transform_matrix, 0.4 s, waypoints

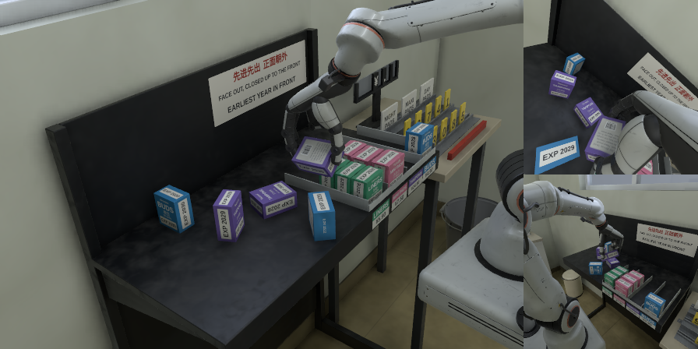R 442 212 144, -8 -5 -100, 99 12 -9, 81, tips 22 15 177, 34 118 178, 9 117 178, -14 59 85, -31 58 77. Base. Camera -262 942 651, 68 -55 -48, -66 -75 -8
matrix: -0.121 0.989 -0.082 0.442 0.992 0.117 -0.053 0.212 -0.043 -0.087 -0.995 0.144; gripper: 0.081; thumb: 0.022 0.015 0.177; index: 0.034 0.118 0.178; middle: 0.009 0.117 0.178; ring: -0.014 0.059 0.085; little: -0.031 0.058 0.077
base: 0.000 0.000 0.000

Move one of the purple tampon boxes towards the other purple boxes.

matrix: -0.122 0.992 -0.020 0.409 0.937 0.108 -0.332 0.295 -0.328 -0.059 -0.943 0.144; gripper: 0.067; thumb: 0.022 0.019 0.177; index: 0.033 0.116 0.178; middle: 0.009 0.114 0.178; ring: -0.015 0.058 0.087; little: -0.030 0.056 0.078
